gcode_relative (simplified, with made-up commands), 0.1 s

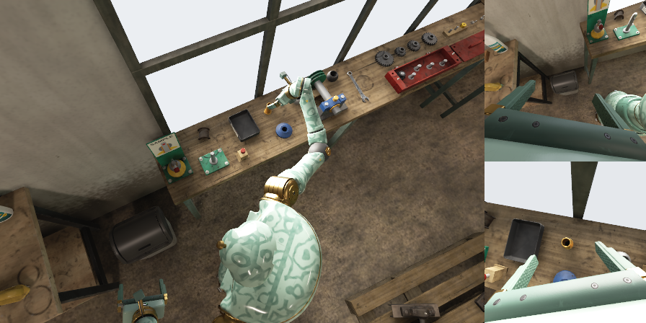R 221 -731 162, 44 -12 -89, -28 -96 -1, 110. L 375 223 359, 53 -40 -74, -82 -44 -35, 110. Base. Camera 142 48 1355, 9 -32 -94, -93 -38 4

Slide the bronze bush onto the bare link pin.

T1 G91 G1 X0.3 Y-0.1 Z-1.3 A0.0 B0.0 C0.0 S93.0
